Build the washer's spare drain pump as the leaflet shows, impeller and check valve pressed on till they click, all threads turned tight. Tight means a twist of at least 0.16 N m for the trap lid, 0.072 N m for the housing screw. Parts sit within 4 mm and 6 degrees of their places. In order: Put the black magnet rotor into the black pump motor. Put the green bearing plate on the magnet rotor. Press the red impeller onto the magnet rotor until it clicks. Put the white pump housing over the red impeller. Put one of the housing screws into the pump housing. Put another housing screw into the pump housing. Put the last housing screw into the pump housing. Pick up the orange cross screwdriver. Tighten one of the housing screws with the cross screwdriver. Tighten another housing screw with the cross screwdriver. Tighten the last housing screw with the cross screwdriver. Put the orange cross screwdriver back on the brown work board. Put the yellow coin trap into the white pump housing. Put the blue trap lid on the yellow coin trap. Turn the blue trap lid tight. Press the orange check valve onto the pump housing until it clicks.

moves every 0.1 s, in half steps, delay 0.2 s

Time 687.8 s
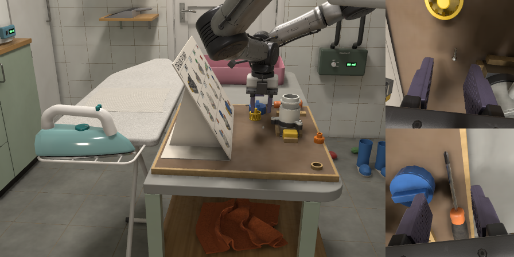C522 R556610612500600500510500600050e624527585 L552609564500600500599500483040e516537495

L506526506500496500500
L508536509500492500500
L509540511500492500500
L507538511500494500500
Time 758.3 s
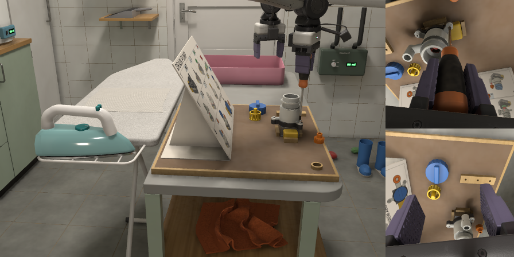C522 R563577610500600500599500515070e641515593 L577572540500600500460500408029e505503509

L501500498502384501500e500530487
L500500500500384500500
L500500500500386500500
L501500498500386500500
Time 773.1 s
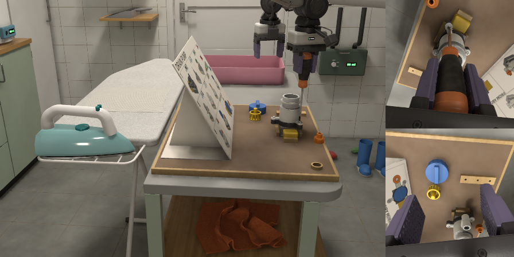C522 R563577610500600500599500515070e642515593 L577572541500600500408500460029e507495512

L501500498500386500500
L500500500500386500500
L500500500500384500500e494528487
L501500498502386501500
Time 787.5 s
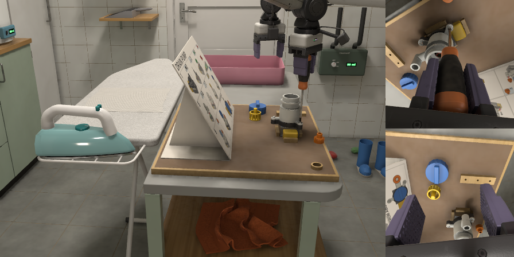C522 R563577610500600500599500515070e641515593 L577573540501600500421501438029e507494512

L499502502502576501500
L500502500502576501500e508484507
L500502500502578501500
L500502500502578501500
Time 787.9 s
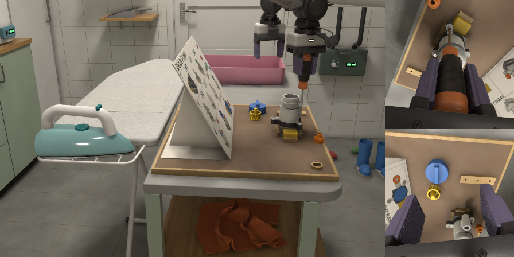C522 R563577610500600500599500515070e641515593 L577573540501600500400501491029e509491513

L500502500502578501500
L500502500502574501500e512484508
L499502502501548503500
hold
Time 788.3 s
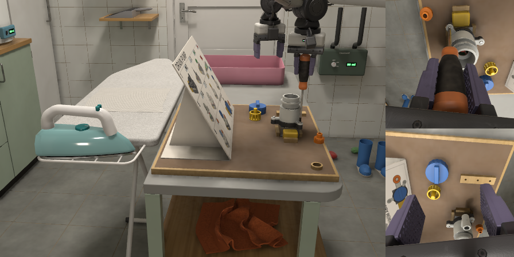C522 R563577610500600500599500515070e641515593 L577573540501600500411501545029e510488514

L500502500
hold
L499502502502508501500
L499502502500538500500
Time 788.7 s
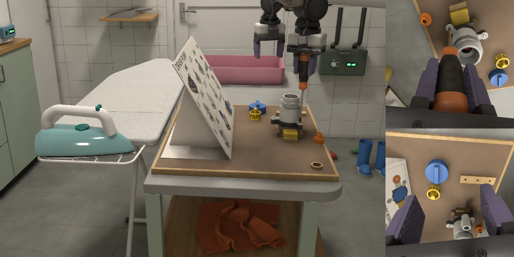C522 R563577610500600500599500515070e642515593 L578573540500600500414501552029e511487515

L500502500502562501500
L500502500502548501500
L500502500502522501500
hold
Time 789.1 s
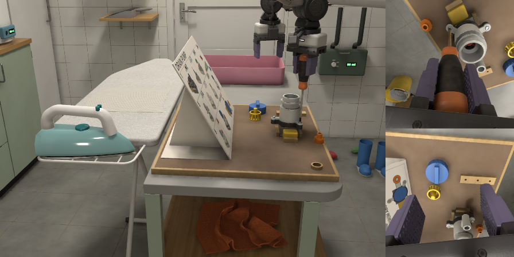C522 R563577610500600500599500515070e641515593 L578573540501600500434501575029e511486515

hold
L502500501502496501500
L503496499502492501500
L503494499
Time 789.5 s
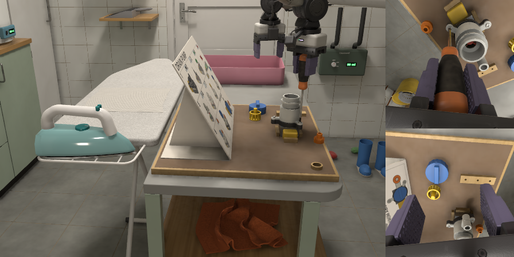C522 R563577610500600500599500515070e642515593 L578573540500600500435500576029e511486515

L502494501
L500496500498506499500
L500498500498512499500
L500498500500514500500
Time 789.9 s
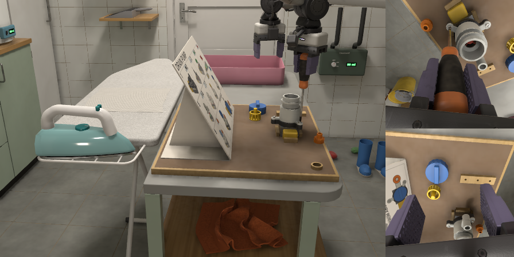C522 R563577610500600500599500515070e642515593 L578572540500600500434500575029e511485515

L500498500500512500500
L500496500
L500496500500502500500
hold
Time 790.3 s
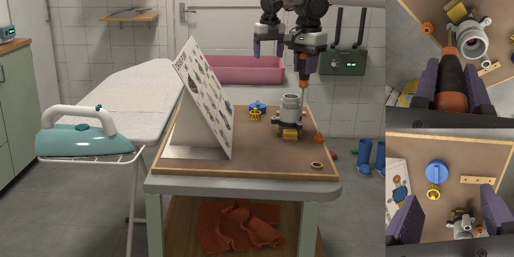C522 R563577610500600500599500515070e642515593 L578572540501600500441500580029e511485515

hold
L502492501500452500500e500498500
L504488501500404500500e498500499
L505490504500386500500e495512496
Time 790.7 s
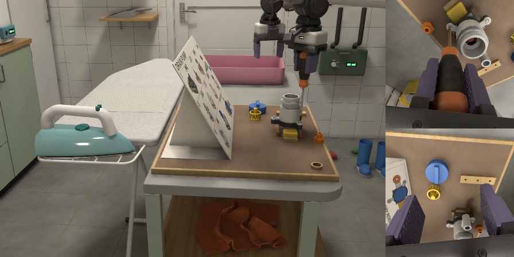C522 R563577610500600500599500515070e642515593 L578571540500600500431500572029e511484515

L507494504500384500500e499518497
L510494507499384502500
L515496511499384502500
L518498516500384500500
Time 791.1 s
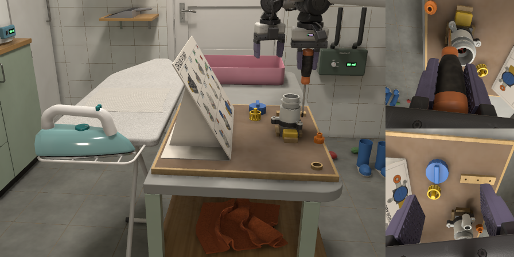C522 R563577610500600500599500515070e641515593 L579569541500600500400500494029e511487515

L518498523502384501500
L515498526502384501500e517516505
L514498530500384500500
L509498532500386500500
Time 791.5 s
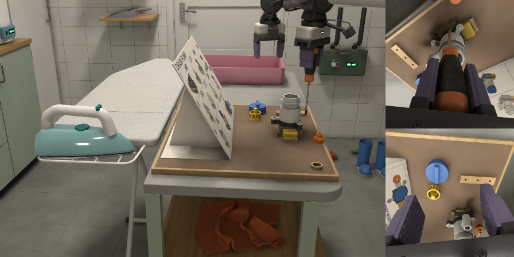C522 R563577610500600500599500515070e641515593 L583569546500600500440500420029e513492515

L502498532500386500500
L496500532502384501500e506516500
L490500530502384501500e504514499
L488500525500384500500e499516496
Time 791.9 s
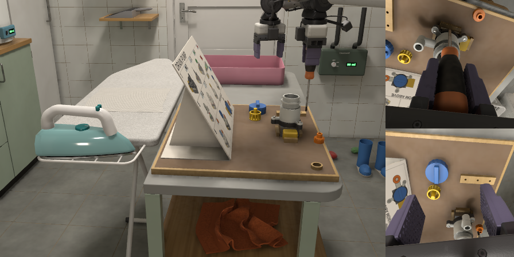C522 R563577610500600500599500515070e641515593 L584569553500600500521500402029e516497515

L486502523500384500500e494518492
L486502519500384500500e496518494
L487502515500384500500e492520491
L489502509502384501500e494520492
